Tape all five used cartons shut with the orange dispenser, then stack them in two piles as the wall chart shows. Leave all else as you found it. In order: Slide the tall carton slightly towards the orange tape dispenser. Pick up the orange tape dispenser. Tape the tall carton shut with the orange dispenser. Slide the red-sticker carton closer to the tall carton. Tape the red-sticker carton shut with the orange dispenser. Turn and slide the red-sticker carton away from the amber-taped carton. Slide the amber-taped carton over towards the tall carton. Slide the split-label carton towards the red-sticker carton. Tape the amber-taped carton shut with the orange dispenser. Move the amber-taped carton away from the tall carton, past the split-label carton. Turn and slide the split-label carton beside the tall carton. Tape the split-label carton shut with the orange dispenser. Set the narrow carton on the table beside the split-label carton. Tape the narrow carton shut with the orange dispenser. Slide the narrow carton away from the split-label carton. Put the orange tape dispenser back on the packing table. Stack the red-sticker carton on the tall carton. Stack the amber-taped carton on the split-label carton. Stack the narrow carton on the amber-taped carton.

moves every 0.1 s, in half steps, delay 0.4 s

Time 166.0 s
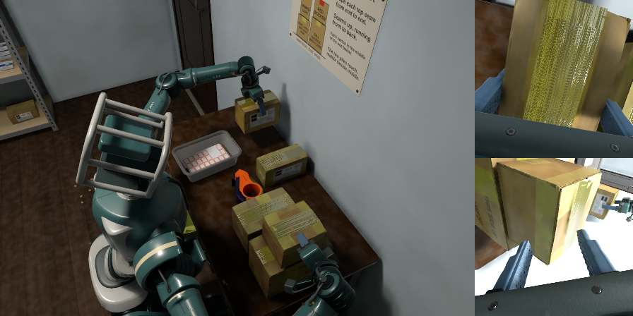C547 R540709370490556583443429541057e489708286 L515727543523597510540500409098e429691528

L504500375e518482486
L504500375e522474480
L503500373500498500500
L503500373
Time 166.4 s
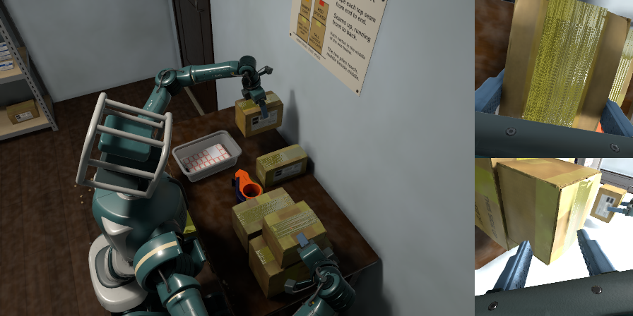C547 R540709370490556583443429541057e489708286 L516720524523597511541501409098e431685526

L503500373
L504500375
L502500376
L504500375
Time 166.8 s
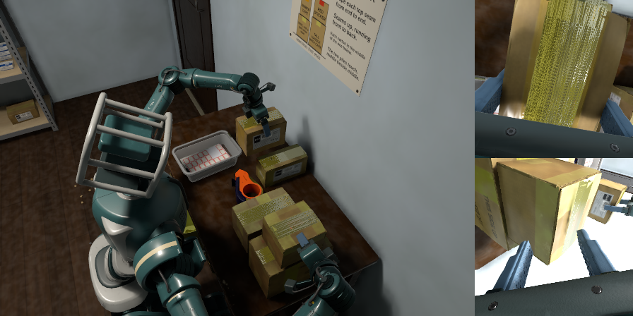C547 R540709370490556583443429541057e489708286 L517720495523597512541501409098e437680520

L504498375
L503498373497498499500e551474431
L502500376
L504500375
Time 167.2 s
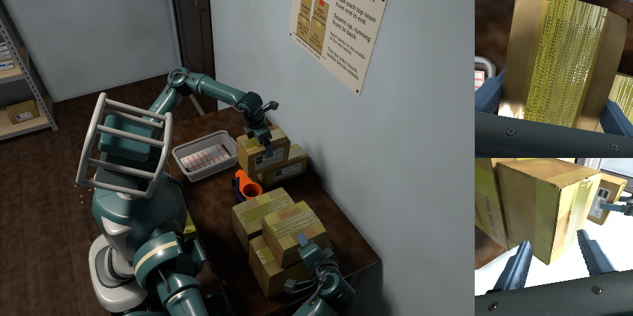C547 R540709370490556582443429541057e489708286 L517720468523597511541501409098e448676511

L504502379500500500500
L502512402
L501524430
L502520464
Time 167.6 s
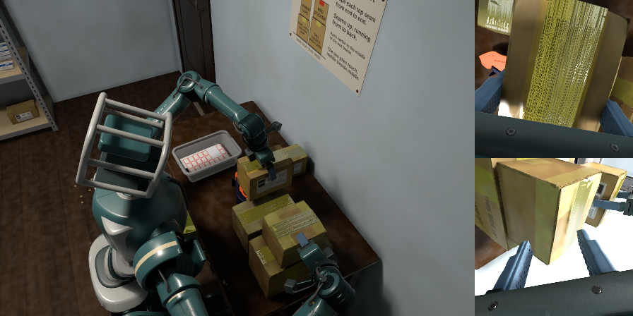C547 R540709370490556582443429541057e489708286 L518720445523597511542500409098e456672499

hold
L500500500
hold
hold
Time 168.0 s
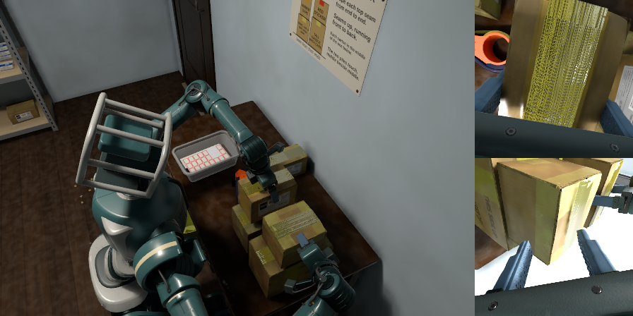C547 R540709370490556583443429541057e489708286 L518723427523597511542500409098e464671484

hold
hold
hold
L498500501
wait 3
L502510499
L503520497
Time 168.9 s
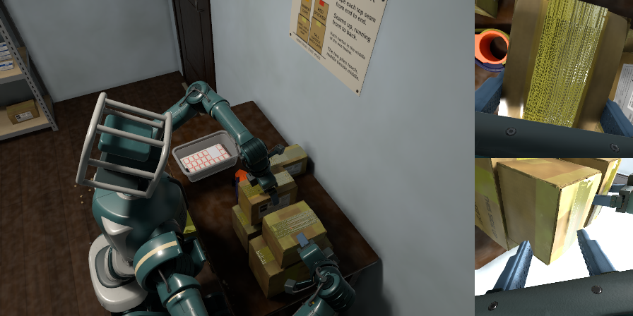C547 R540709370490556583443429541057e489708286 L518724426523597511542500409098e465671484

L502526495
L501522497
L500514500
L500506500500500500512
hold
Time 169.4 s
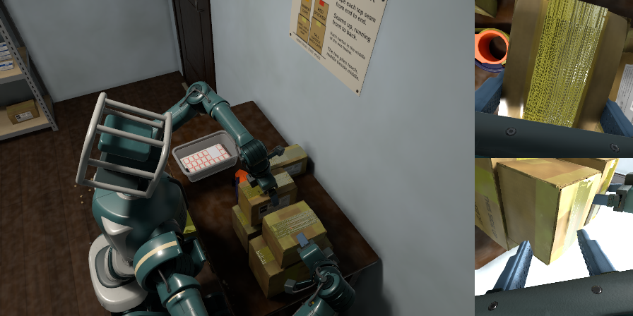C547 R540709370490556583443429541057e489708286 L519726426523597511542500409098e466672483

hold
hold
hold
hold
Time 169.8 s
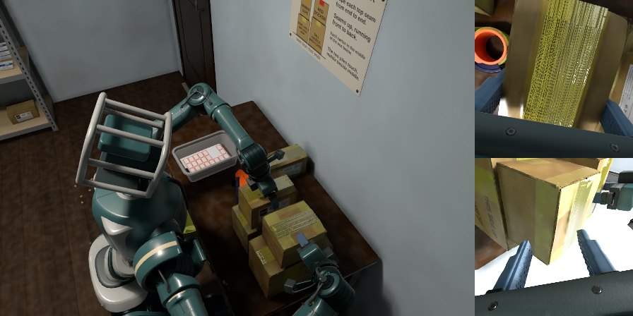C547 R540709370490556583443429541057e489708286 L519729426523597511542500409108e466673483

L501464502
L502430504
L504420516
L510432535501500497500
L522452569503500492500
L530470598504500490497
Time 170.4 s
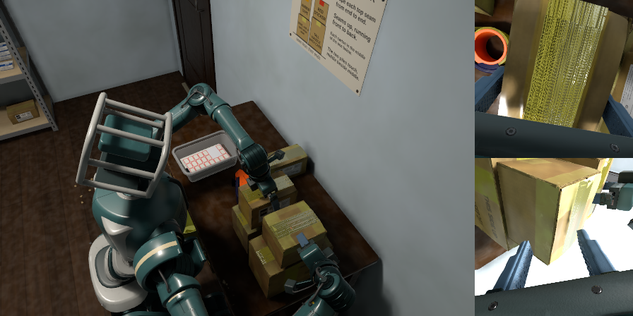C547 R540709370490556583443429541057e489708286 L519724426523597511542500409110e465671483

L534484614506500489500
L533494612506500489500
L532510604504500490500
L530528598505500491500
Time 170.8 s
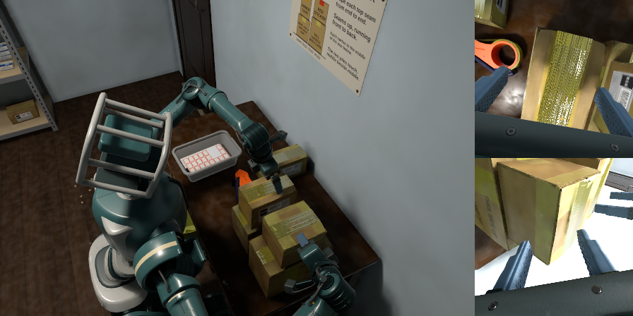C547 R540709370490555583443429541057e489708286 L521712433526596512542500409110e462668486

L527548591505500491500
L524566583505500491497e480532545
L521580578503502492500
L523588575503502492500
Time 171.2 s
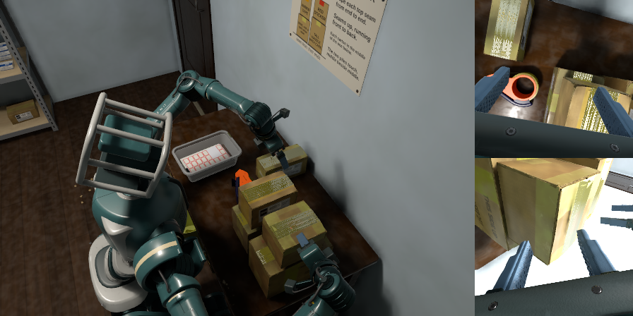C547 R540709370490555583443429541057e489708286 L528711456533593515542500409107e456670499

L522590573503500492500
L523592575503500492500
L520592574503500492500
L518588570504500494500
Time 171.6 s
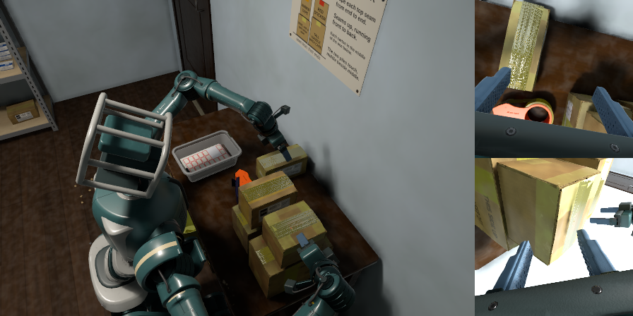C547 R540709370490556583443429541057e489708286 L534726476539590518541500409104e451680511

L512554545
L505520517501500497500
hold
hold
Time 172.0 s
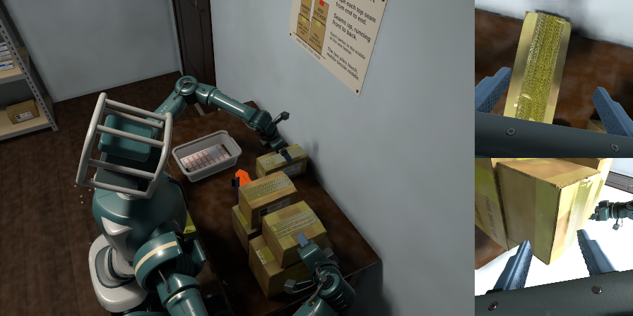C547 R540709370490556583443429541057e489708286 L538745491544588520541500409104e449691517

hold
hold
L501498497
hold
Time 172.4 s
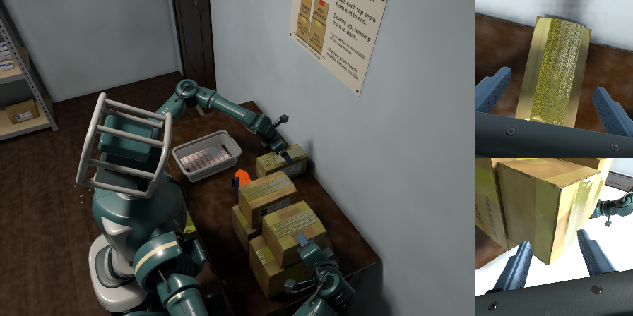C547 R540709370490556583443429541057e489708286 L540750495545587520541500409104e449693518

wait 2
L500520500
L499540498e504512500
L499550498e506514500
L500548500
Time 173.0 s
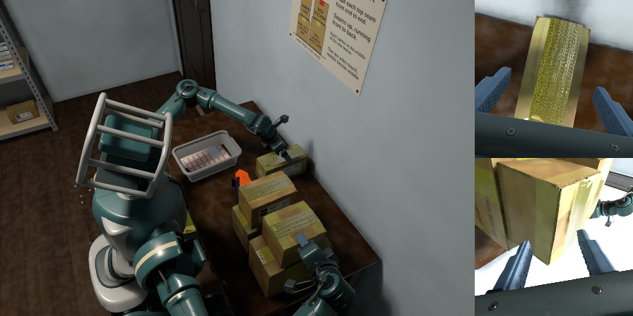C547 R540709370490556583443429541057e489708286 L540750495545587520541500409104e449693518

L500546500
L498544501
L498526501
R500500500
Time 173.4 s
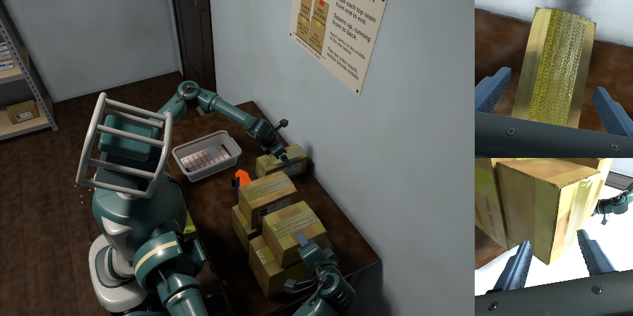C547 R540709370490556583443429541057e489707286 L540756495545587520541500409104e450694518

L500500500
L500500500500500500475
hold
hold
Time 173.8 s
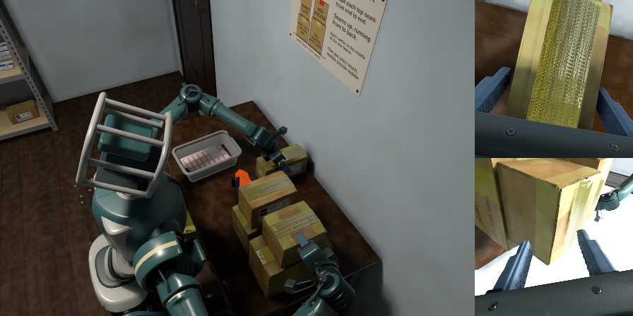C547 R540709370490556583443429541057e488707286 L540764495545587520541500409104e451698518

hold
hold
hold
hold
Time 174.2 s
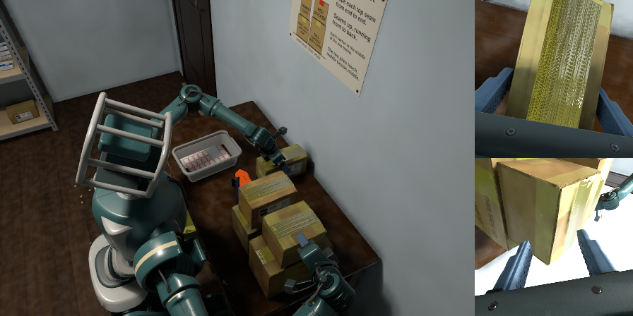C547 R540709370490556583443429541057e488707286 L540764495545587520541500409094e451698518

L500500500500500500495
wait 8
L499468498
L499432492
L494402474
L489394457e496446486
L485386448e498438479
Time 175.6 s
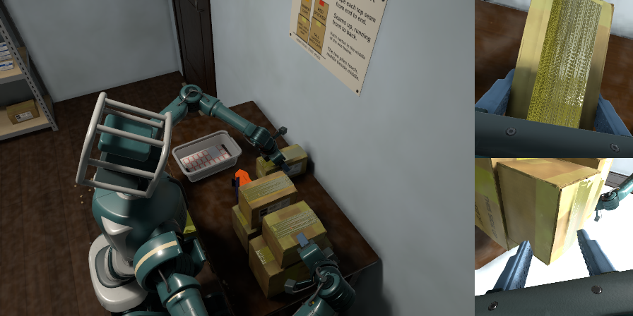C547 R540709370490556583443429541057e489707286 L540764495545587520541500409082e450698518

L483384444e498438475
L482382442
L485382443
L485380443
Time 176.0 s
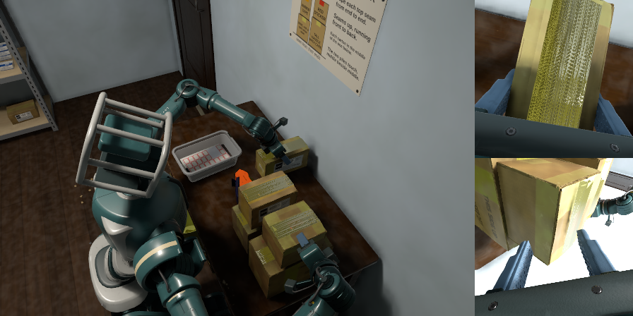C547 R540709370490556583443429541057e489708286 L538744489545587520541500409082e449687516

L485382443
L484388442
L483394438
L480410430
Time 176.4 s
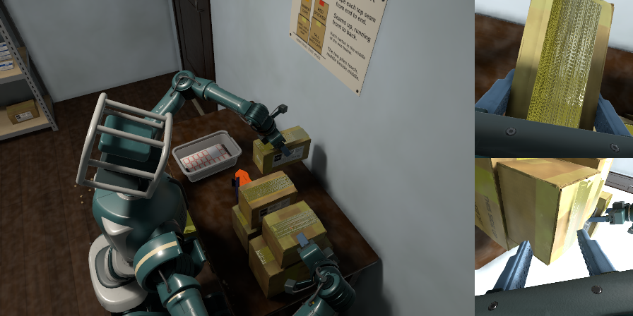C547 R540709370490556583443429541057e489708286 L534719477545587520541500409082e449675509

L478434420
L473464409e507462445
L470486398
L467508388
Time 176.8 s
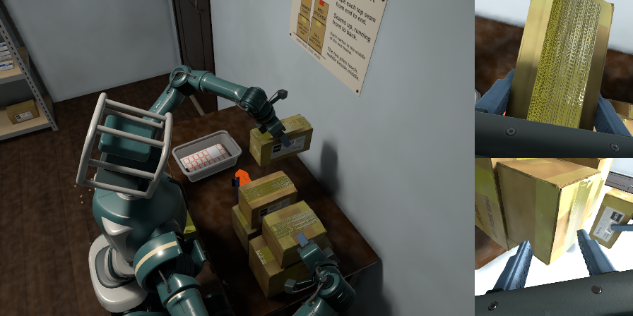C547 R540709370490556583443429541057e489708286 L530696464545587520541500409082e450665499

L466524386
L471538404500500500500
L480540430
L489528463
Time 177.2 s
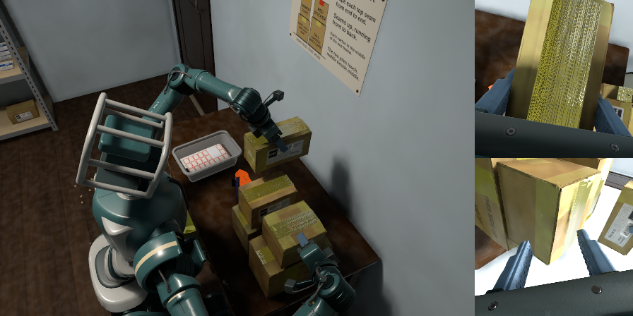C547 R540709370490556583443429541057e489708286 L524690445545587521541500409082e453658487

hold
hold
hold
L500500500
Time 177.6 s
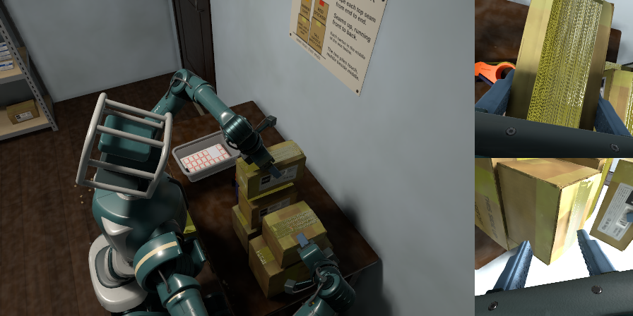C547 R540709370490556583443429541057e489708286 L519696428545587521541500409082e456657480

L500502500
L499512498
L500522496
L500524496
L499522498
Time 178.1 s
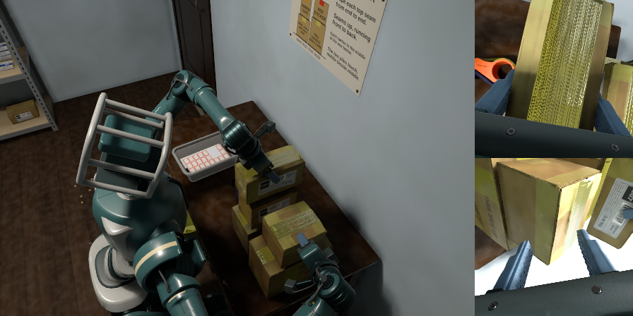C547 R540709370490556583443429541057e489708286 L519698426545587521541500409082e456658479

L500514500
L501504502500500500521
hold
hold
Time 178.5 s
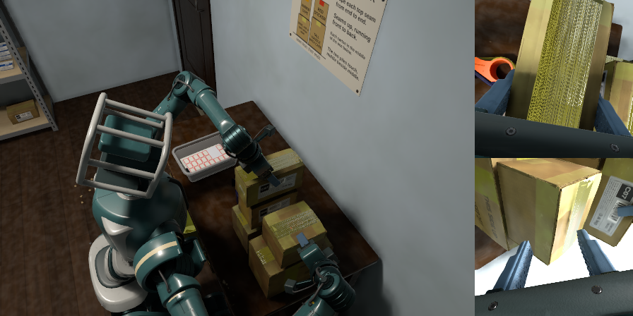C547 R540709370490556583443429541057e489708286 L519702425545587521541500409082e457659479

L500500500
hold
hold
hold
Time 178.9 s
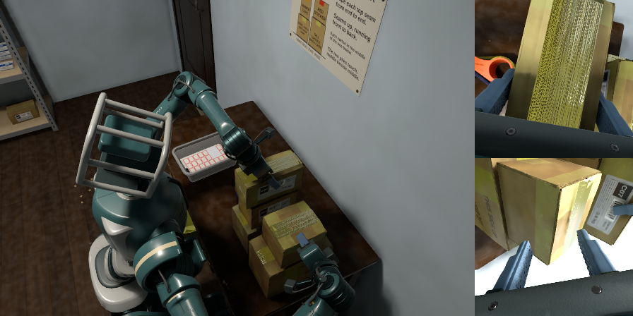C547 R540709370490556583443429541057e489708286 L519703425545587521541500409093e457659480

hold
R504500498492514527505 L500460500
R507502495486528554510 L502420499
R507502495482536566500 L500394500
R507502495481536564504 L500390500
R507500495479536565500 L500378500
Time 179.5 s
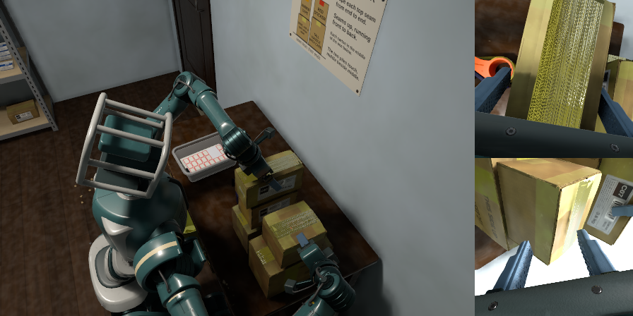C547 R540709370490556582444428541057e489708286 L519703425545587521541500409103e457659480

R505500496481536564505 L502372499
R505500496482536562500e511484511 L502374499
R505500496483534559504 L503382501
R505498496483534559500 L500418500
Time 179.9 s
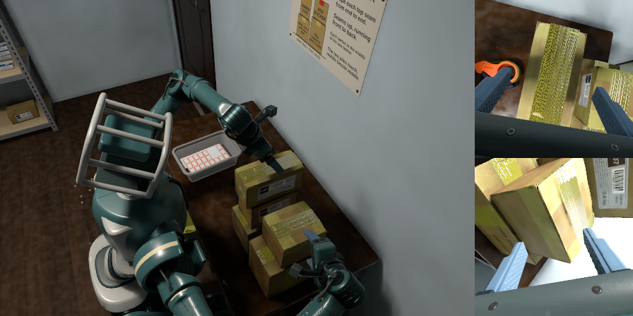C547 R541709369483560578493420560071e492705288 L519680425545587521541500409103e454654475

R507500495483536563505 L500464500
R507500497482536566500 L503494501
R507500497481536564504
R506506498483534559500
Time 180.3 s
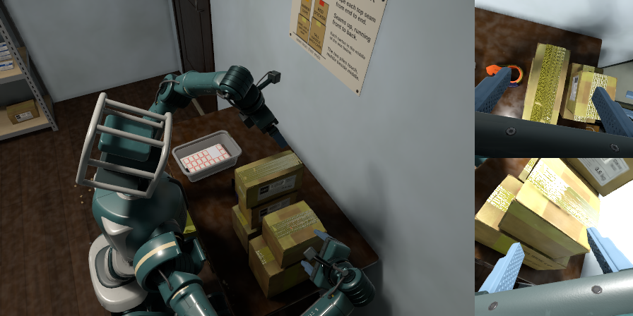C547 R542709368475560576542436565080e495702290 L519655425545587520541500409103e450648461

R506518498486530554500e504492505
R504540498489522541500
R501562497493514525500
R501584497
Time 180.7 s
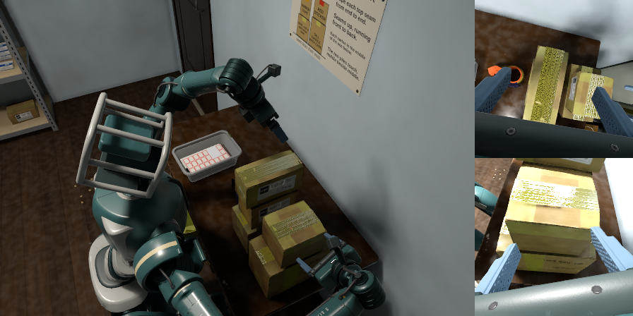C547 R544709367467556576582478553089e499700293 L519653425545587521541500409103e450648457

R499594498499502503500
R500600500
R499602498
R499602498
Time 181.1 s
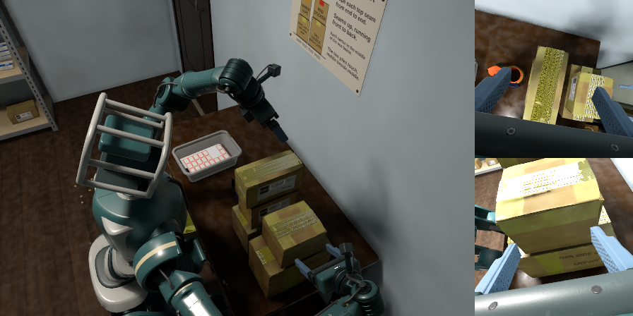C547 R545721367464553577590499543089e498702292 L519653425545587521541500409103e450648457

R500600500
R500602500
R500602500
R499572498
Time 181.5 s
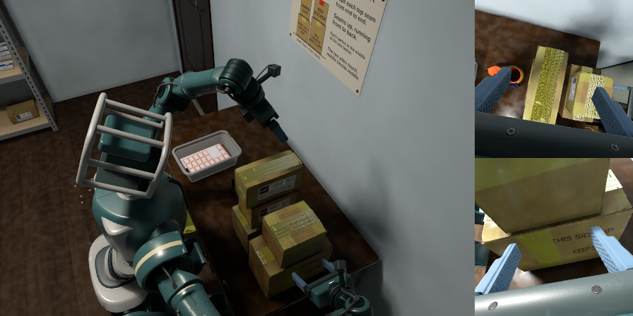C547 R545742367464553577590499543089e498706292 L519653425545587521541500409103e450648457

R499532498
R500504500
hold
hold
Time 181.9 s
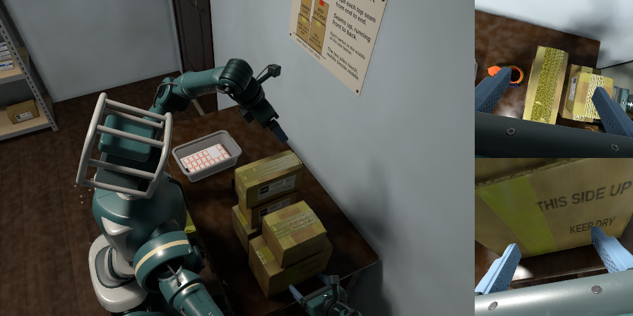C547 R545762367464552577590500543089e501709294 L519653425545587521541500409103e450648457

hold
R500498500
R500496500
hold
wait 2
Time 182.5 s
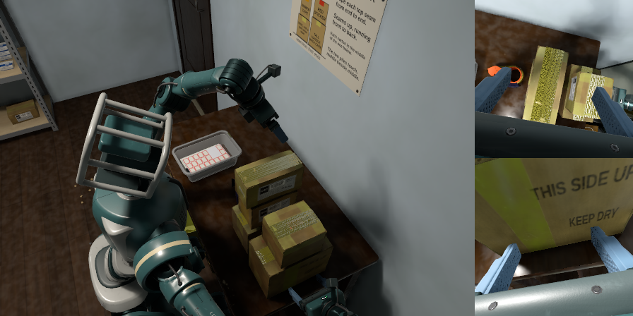C547 R545762367464553577590499543089e501709294 L519653425545587521541500409103e450648457

R495514515500498500500
R488526529
R484526535
R487516531
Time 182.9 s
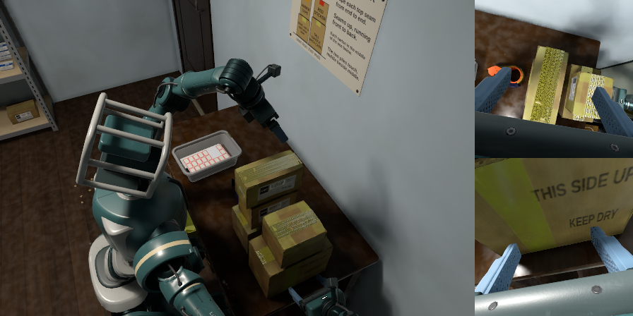C547 R545762367464553577590499543089e501709294 L519653425545587521541500409103e450648457

R491508530
R492504527
R492500527
R492498527
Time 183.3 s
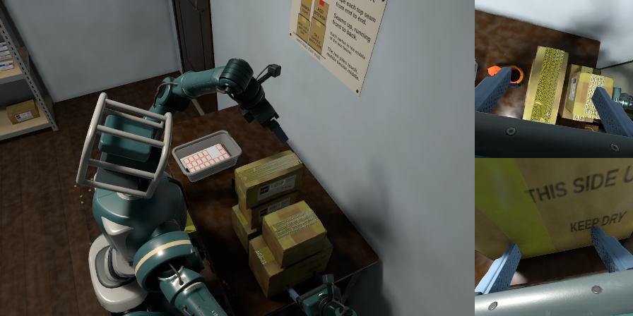C547 R542766373463553577590499544089e503709295 L519653425545587521541500409103e450648457

R493500525
R493500520
R494500516
R493500514
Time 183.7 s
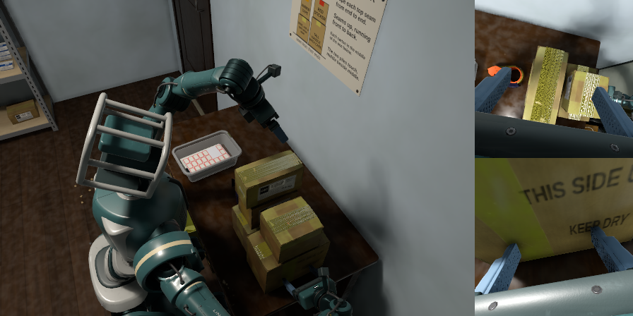C547 R541766378463553577590499543089e504709297 L519653425545587521541500409103e450648457

R495500509
hold
hold
R510488478
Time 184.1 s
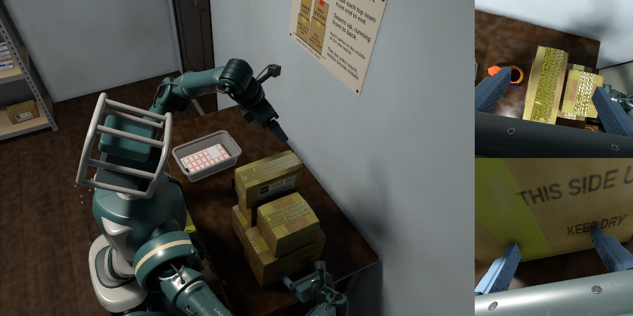C547 R539766382463553577590499543089e505709297 L519653425545587521541500409103e450648457

R522476454
R536478424
R543490406
R551498392
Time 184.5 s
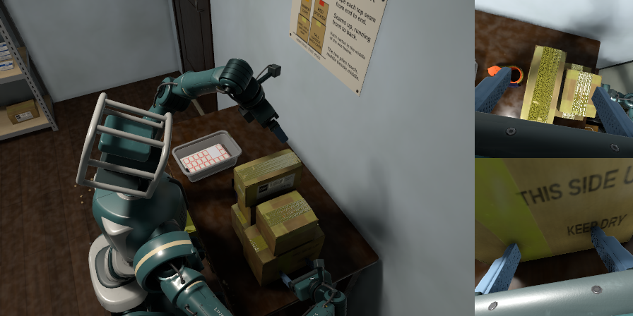C547 R539766383463553577590500544089e504709297 L519653425545587521541500409103e450648457

R546500396e506498508
R530498436
R510500476
hold
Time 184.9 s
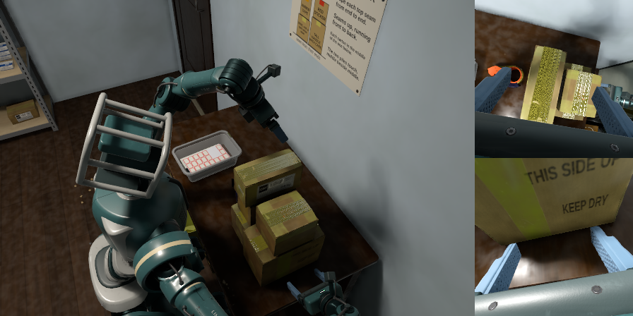C547 R545763369464553577590499543089e502709295 L519653425545587521541500409103e450648457

hold
hold
hold
hold
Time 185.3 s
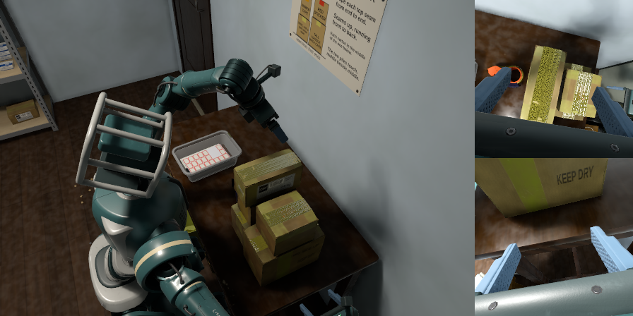C547 R552763355463553577590499543089e503709296 L519653425545587521541500409103e450648457

hold
hold
hold
hold
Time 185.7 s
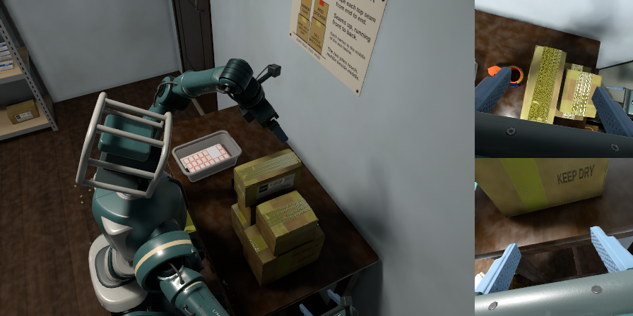C547 R552763355463553577590499544089e503709296 L519653425545587521541500409103e450648457

hold
hold
hold
hold
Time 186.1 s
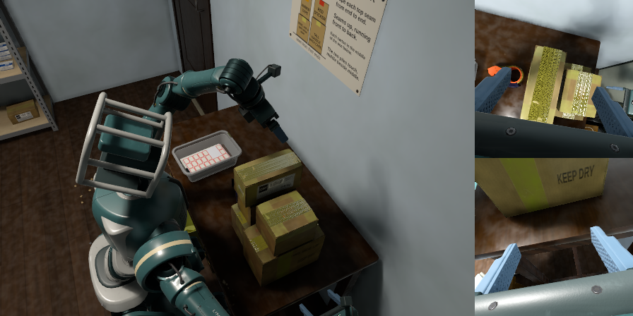C547 R552763355463553577590499544089e503709296 L519653425545587521541500409103e450648457

done
